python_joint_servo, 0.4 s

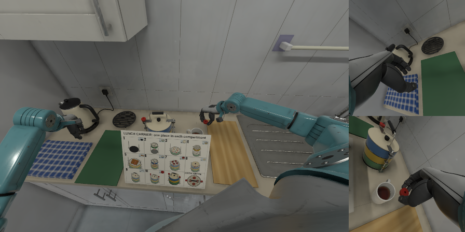R joints 17 68 -30 100 59 -45 13, 453 -409 199, -1 0 -100, 98 19 -1, 21, tips 15 28 124, 24 64 126, 6 64 126. L joints 49 21 -34 79 22 -77 29, 609 208 262, 0 0 -100, -100 -3 0, 37, tips 15 -20 125, 24 -73 126, 6 -72 125. Torso joints 475. Base. Head -26 45. Camera 98 -36 722, 64 -31 -70, -44 -90 0
right.servo_j([0.297, 1.185, -0.516, 1.744, 1.032, -0.793, 0.221])
right.gripper.move(0.021)
right.move_thumb(0.015, 0.028, 0.124)
right.move_index(0.024, 0.064, 0.126)
right.move_middle(0.006, 0.064, 0.126)
left.servo_j([0.848, 0.360, -0.592, 1.378, 0.391, -1.345, 0.502])
left.gripper.move(0.037)
left.move_thumb(0.015, -0.020, 0.125)
left.move_index(0.024, -0.073, 0.126)
left.move_middle(0.006, -0.072, 0.125)
torso.move(0.475)
base.move(0.000, 0.000, 0.000)
head.move(-0.451, 0.782)

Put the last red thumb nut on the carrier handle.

right.servo_j([0.592, 0.923, -0.585, 1.694, 0.851, -1.086, 0.322])
right.gripper.move(0.007)
right.move_thumb(0.016, 0.034, 0.123)
right.move_index(0.024, 0.061, 0.125)
right.move_middle(0.006, 0.061, 0.125)
left.servo_j([0.857, 0.298, -0.596, 1.359, 0.229, -1.452, 0.724])
left.gripper.move(0.034)
left.move_thumb(0.015, -0.023, 0.124)
left.move_index(0.024, -0.072, 0.125)
left.move_middle(0.006, -0.071, 0.125)
head.move(-0.449, 0.782)
